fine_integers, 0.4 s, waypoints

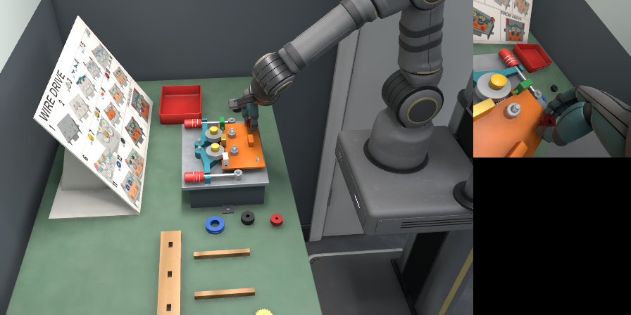R 401 -44 925, 0 1 -100, 14 -99 -1, 18, tips 14 24 104, 21 53 105, 5 55 105. Base. Camera 507 832 1583, -6 -75 -66, -100 8 0
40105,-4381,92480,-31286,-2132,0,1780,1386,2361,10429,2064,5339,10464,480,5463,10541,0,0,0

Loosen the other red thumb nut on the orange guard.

40003,-4400,92660,-25837,-17829,14,272,1463,4396,9727,1862,4545,10268,477,4473,10141,-4,4,2
